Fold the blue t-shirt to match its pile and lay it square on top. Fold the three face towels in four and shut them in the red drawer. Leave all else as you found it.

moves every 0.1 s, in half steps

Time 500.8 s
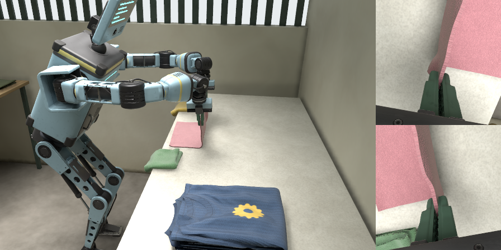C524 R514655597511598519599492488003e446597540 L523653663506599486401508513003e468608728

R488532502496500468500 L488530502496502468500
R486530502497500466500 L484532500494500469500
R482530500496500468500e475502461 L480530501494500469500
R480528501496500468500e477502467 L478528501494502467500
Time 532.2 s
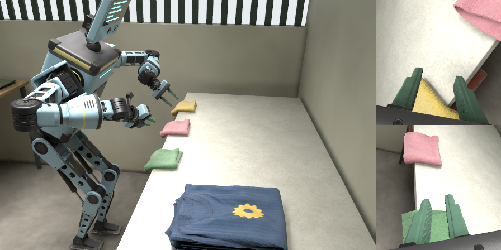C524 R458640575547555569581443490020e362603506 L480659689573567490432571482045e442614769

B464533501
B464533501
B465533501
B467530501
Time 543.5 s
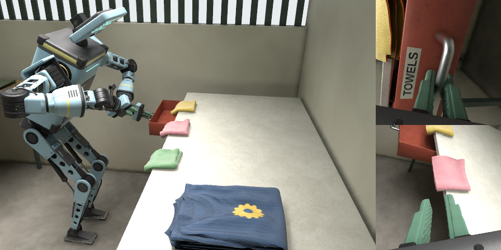C524 R437640602547555569581443490020e339603534 L446705742594531486470595504012e397638806

L474500505e497498504
L470500506e491500505
L467498508
L465498508
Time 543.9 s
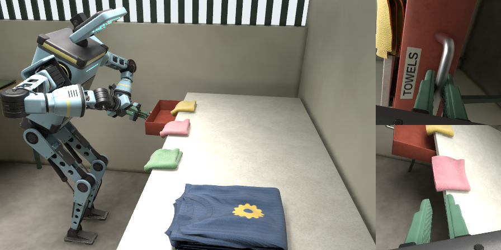C524 R437640602547555569581443490020e339603534 L441705742594531486470595505012e396638807

L465498508500500500500e473506513
L463498509e471506514
L465498508
L469498508
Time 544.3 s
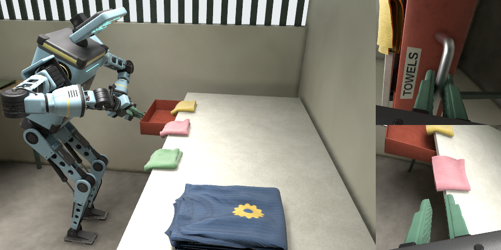C524 R437640602547555569581443490020e339603534 L432705744594531486470595505012e391640809

L473498507
L477498507
L481498506
L484498504
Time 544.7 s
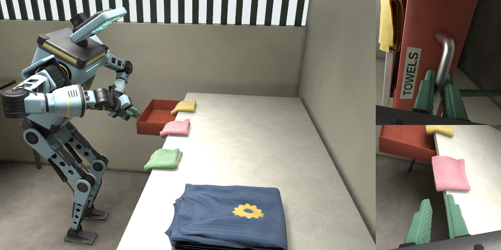C524 R437640602547555569581443490020e339603534 L427705744594531486470595505012e389640810

L490498503
hold
hold
hold
L494498503
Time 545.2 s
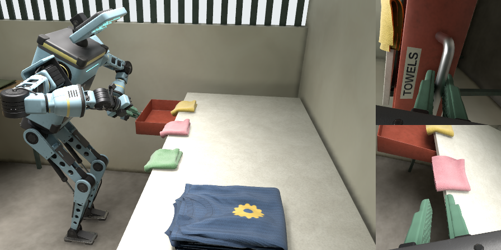C524 R437640602547555569581443490020e339603534 L426705744594531486470595505012e389640810

L489498505
L485498506
L481498506
L477498507
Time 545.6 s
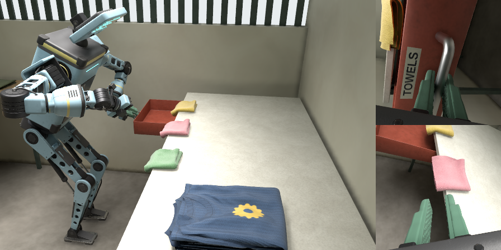C524 R437640602547555569581443490020e339603534 L422705745594531486470595505012e388641810

L475498507
L475498507
L475498507e479502509
L475498507
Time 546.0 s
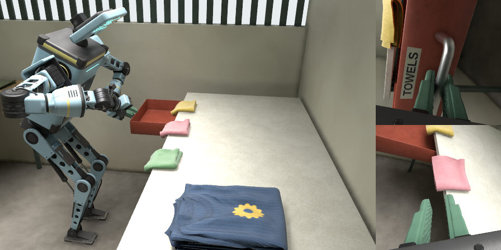C524 R437640602547555569581443490020e339603534 L417705746594531486470595505012e385642811

L479498507
L483498506
L487498506
hold
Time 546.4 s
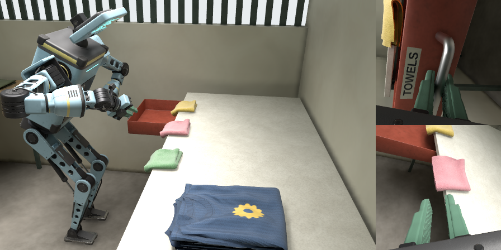C524 R437640602547555569581443490020e339603534 L413705746594531486470595505012e383642812

hold
hold
L499498504498500500522
hold
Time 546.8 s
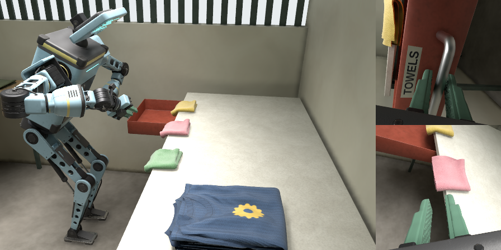C524 R437640602547555569581443490020e339603534 L413705747594531486470595504026e383642812

hold
L502500498
hold
hold
hold
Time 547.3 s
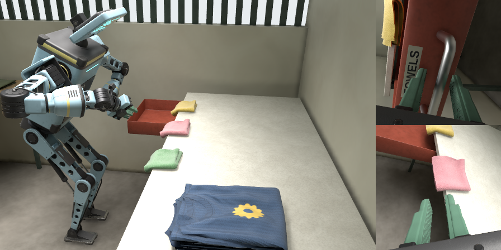C524 R437640602547555569581443490020e339603534 L413705747594531485470595504034e382642812

L482500502
L464498505
L461498507e474506505
L467498506e474504505
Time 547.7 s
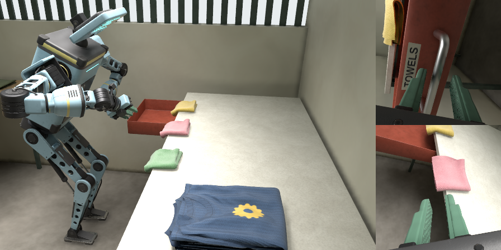C524 R437640602547555569581443490020e339603534 L408705748594531485470595504034e379643813

L476496503500500498500
L488490502499498494500
L496474501499498490500
L502454500498500486500
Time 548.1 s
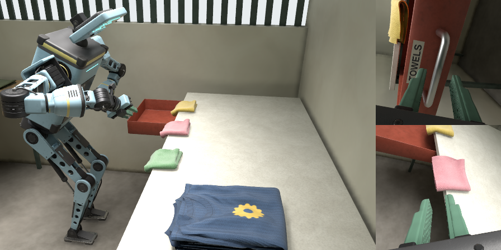C524 R437640602547555569581443490020e339603534 L404703748595528486472596504034e377643813

L508438499498500482500e482482516
L512430498496500480500e484478516
L516430498498500486500
L526434495499500492500
